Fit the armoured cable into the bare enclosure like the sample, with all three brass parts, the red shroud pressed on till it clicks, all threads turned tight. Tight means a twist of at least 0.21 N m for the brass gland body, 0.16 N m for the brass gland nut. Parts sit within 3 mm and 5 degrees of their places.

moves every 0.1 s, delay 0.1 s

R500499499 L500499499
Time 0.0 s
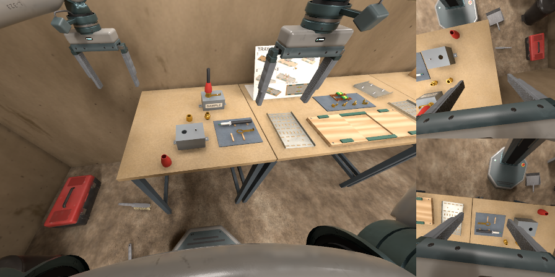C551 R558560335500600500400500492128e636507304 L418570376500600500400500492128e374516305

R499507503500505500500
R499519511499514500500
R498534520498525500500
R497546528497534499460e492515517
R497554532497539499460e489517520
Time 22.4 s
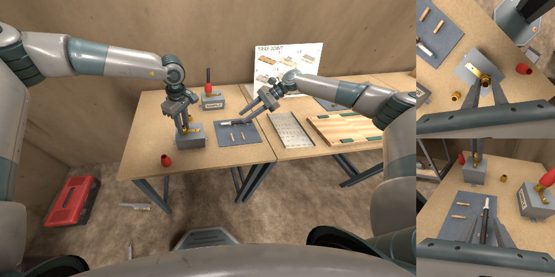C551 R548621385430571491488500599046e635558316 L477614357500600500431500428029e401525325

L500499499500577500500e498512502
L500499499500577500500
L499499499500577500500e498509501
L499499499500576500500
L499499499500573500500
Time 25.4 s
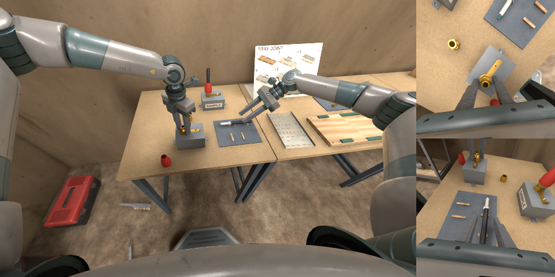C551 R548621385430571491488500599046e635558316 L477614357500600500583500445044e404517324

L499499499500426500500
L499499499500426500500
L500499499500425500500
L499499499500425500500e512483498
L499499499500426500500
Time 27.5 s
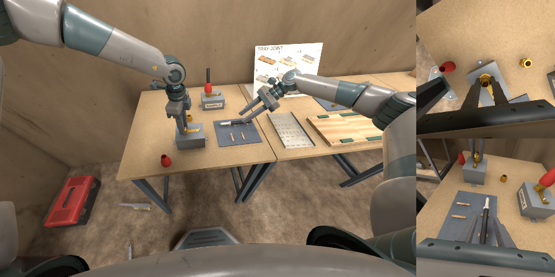C551 R548621385430571492488500599046e635558316 L477614357500600500520500598029e412503321

L499499499500562500500e489517504
L499499499500570500500
L499499499500573500500
L499499499500574500500
L499499499500574500500
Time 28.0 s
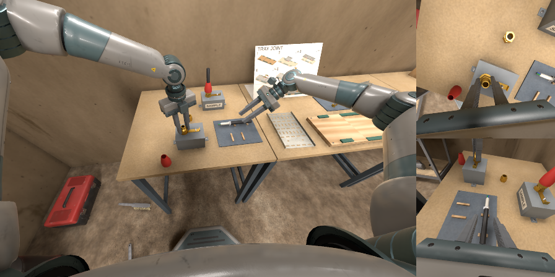C551 R548621385430571492488500599046e635558316 L477614357500600500591500542029e407510323

L499499499500574500500e491519504
L499499499500574500500
L499499499500574500500
L499499499500574500500
L500499499500574500500e495516503
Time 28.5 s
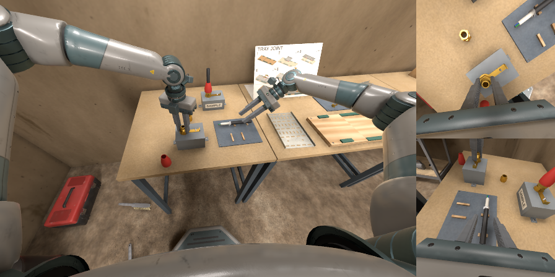C551 R548621385430571492488500599046e635558316 L477614357500600500584500446029e403517324

L500499499500575500500
L500499499500575500500
L500499499500575500500e497514503
L500499499500574500500
L500499499500574500500
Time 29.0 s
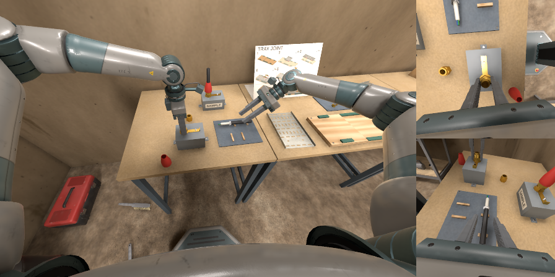C551 R548621385430571491488500599046e635558316 L477614357500600500499500400029e401522324

L500499499500574500500e500512503
L500499499500574500500
L500499499500574500500
L500499498500574500500
L500499498500575500500e499511502
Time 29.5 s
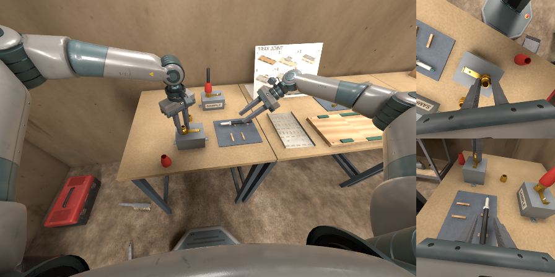C551 R548621385430571491488500599046e635558316 L477614357500600500415500447029e400527325

L500499498500575500500
L500499498500575500500
L499499498501574500500e500510502
L499499498501570500500
L499499498501552500500
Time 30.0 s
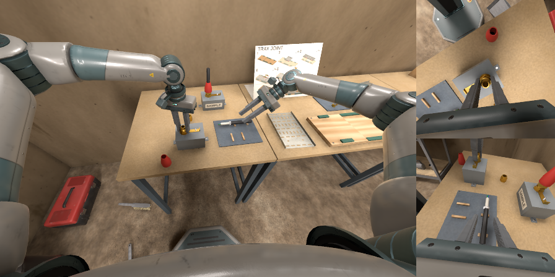C551 R548621385430571491488500599046e635558316 L477614357500600500406500534029e399530325

L499499498500530500515
L499499498500513500500
hold
hold
L499500500500496500500
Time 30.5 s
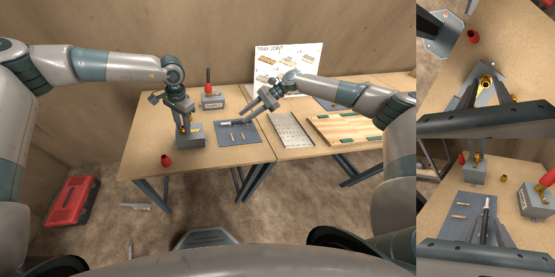C551 R548621385430571492488500599046e635558316 L477614357500600500424500565044e399531326

L499500499500477500500
L499499499500454500500e503493500
L500499499501436500500
L500498499501427500500
L500499499500424500500
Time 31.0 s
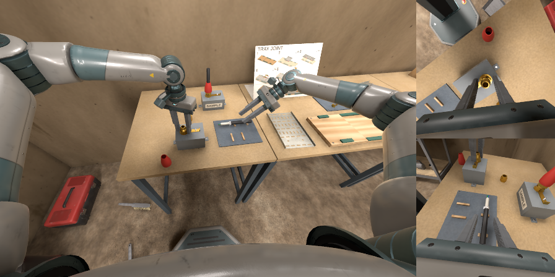C551 R548621385430571491488500599046e635558316 L477614357500600500401500514044e400529325

L499499499500423500500e503493500
L499499499500423499500
L499499499500423500500e503489499
L499499499500423500500
L499499499500423500500
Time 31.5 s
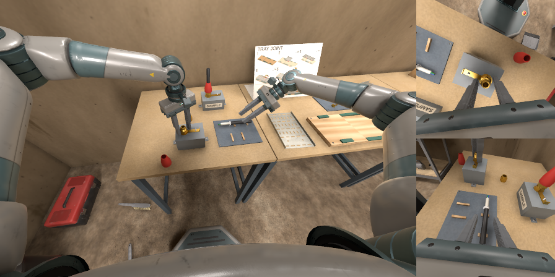C551 R548621385430571492488500599046e635558316 L477614357500600500438500421044e401525325

L499499499500422500500e504490499
L499499499501422500500
L499499499501423500500
L500499498501423500500e506488499
L499499498500423500500
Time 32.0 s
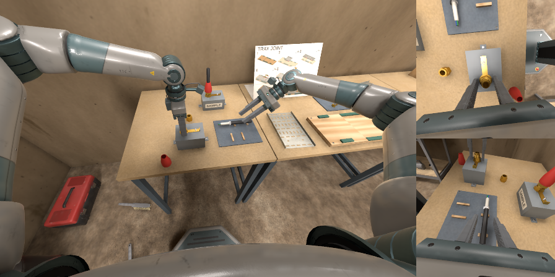C551 R548621385430571491488500599046e635557316 L477614357500600500538500407044e402521325

L499499499500423499500e507486499
L499499499500423499500
L499499499501423500500
L499499499500423500500
L499499499500426500500e510487499
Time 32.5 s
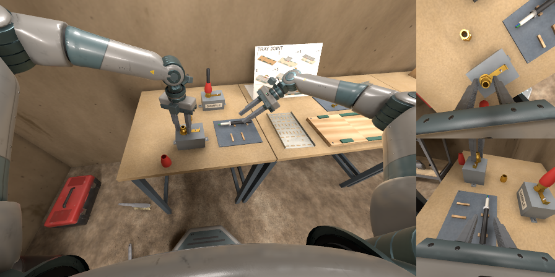C551 R548621385430571491488500599046e635558316 L477615357500600500597500476044e404516324

L499499499500446500500
L499499499500468500500
hold
L499499499
hold
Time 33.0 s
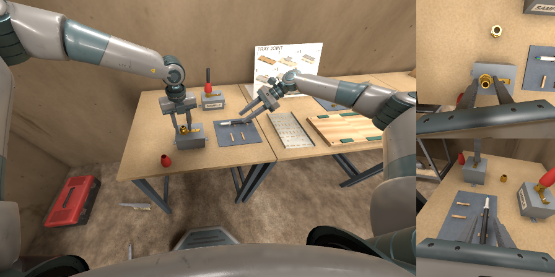C551 R548621385430571491488500599046e635558316 L477614357500600500594500534044e406512323

hold
L499499499500501500460
L499499499500501500460
L499499499500500500470
hold
R499501499500500500485 L499499499501504500500
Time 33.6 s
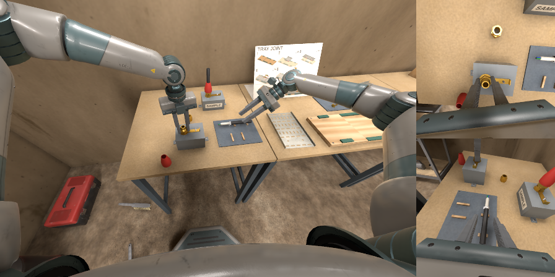C551 R548621385430571491488500599046e635558316 L477614357500600500594500533029e406512323

R499510499 L499499499500523500500
R498520499 L499499499500546500500
R498524499 L499499499500564500500e494515503
R498521499 L499499499500573500500
R499512499 L499499499500576500500
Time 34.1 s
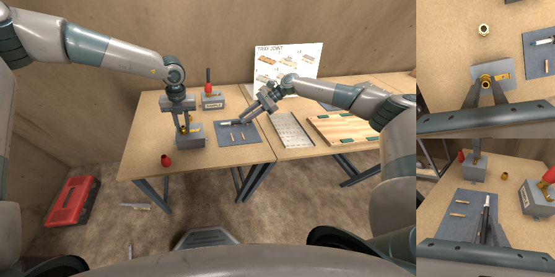C551 R548627385430571491488500599031e634561317 L477614357500600500599500487029e405515324

R499506499500500500469 L499499499500577500500e494517503
R499501499e496498504 L499499499500577500500
Re496498504 L499499499500577500500
L499499499500577500500
L499499499500577500500
